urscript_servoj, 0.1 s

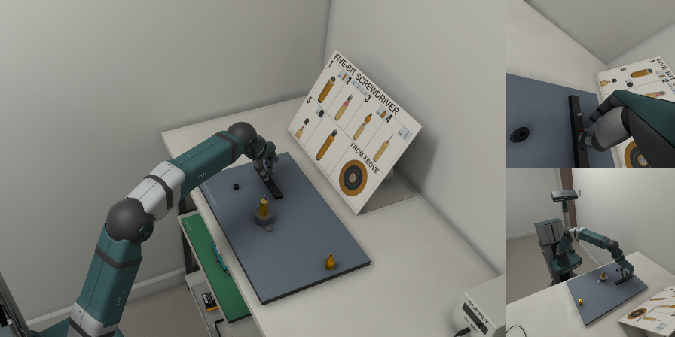R joints -15 24 70 47 -20, 684 175 51, 11 -18 -98, 86 52 0, 5, tips 15 33 124, 15 61 126, 7 44 74. Torso joints 322. Camera 4 -702 1068, 43 60 -67, 82 -57 1
servoj([-0.2689, 0.4269, 1.2232, 0.8165, -0.3460])
rq_move(242)
set_thumb([0.015, 0.033, 0.124])
set_index([0.015, 0.061, 0.126])
set_middle([0.007, 0.044, 0.074])
set_torso([0.322])

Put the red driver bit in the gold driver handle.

servoj([-0.2692, 0.4266, 1.2349, 0.8052, -0.3457])
set_thumb([0.015, 0.032, 0.124])
set_index([0.015, 0.062, 0.126])
